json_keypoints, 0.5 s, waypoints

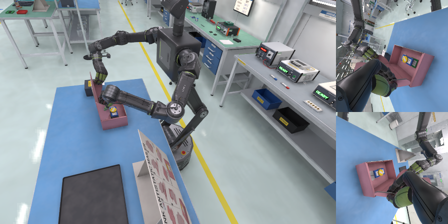R 514 -100 182, 42 20 -88, -43 90 0, 0, tips 14 36 124, 21 47 124, 4 51 124, -13 54 121, -27 56 109. L 520 163 186, 44 -19 -88, 42 91 1, 0, tips 15 -36 123, 20 -48 124, 4 -49 125, -12 -54 120, -27 -59 109. Base. Camera 562 959 855, -36 -65 -67, -91 42 8
{"right": {"points": [462.6, -124.1, 287.6, 517.9, -109.0, 181.7, 509.2, -91.0, 181.6], "thumb": [14.3, 35.8, 123.9], "index": [21.1, 46.9, 124.1], "middle": [4.4, 51.1, 124.1], "ring": [-12.8, 54.4, 120.8], "little": [-27.5, 56.2, 109.4]}, "left": {"points": [468.0, 186.1, 291.1, 524.6, 172.0, 185.8, 516.3, 153.8, 185.6], "thumb": [15.4, -35.5, 123.4], "index": [20.5, -48.0, 123.6], "middle": [4.1, -49.5, 125.2], "ring": [-12.4, -54.2, 120.3], "little": [-27.0, -59.4, 109.3]}, "base": [0.0, 0.0, 0.000]}

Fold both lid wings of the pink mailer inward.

{"right": {"points": [453.7, -89.3, 286.7, 510.6, -94.5, 180.7, 509.1, -74.5, 180.8], "thumb": [19.4, 61.9, 112.9], "index": [19.2, 34.3, 117.5], "middle": [4.9, 44.8, 120.8], "ring": [-12.3, 51.3, 119.4], "little": [-27.4, 54.9, 108.8]}, "left": {"points": [460.3, 151.6, 291.2, 518.0, 158.5, 185.7, 516.7, 138.5, 185.6], "thumb": [14.5, -53.1, 117.3], "index": [20.0, -40.6, 120.3], "middle": [5.0, -41.9, 121.2], "ring": [-11.6, -54.4, 119.7], "little": [-27.0, -58.5, 109.3]}, "base": [0.0, 0.2, 0.000]}
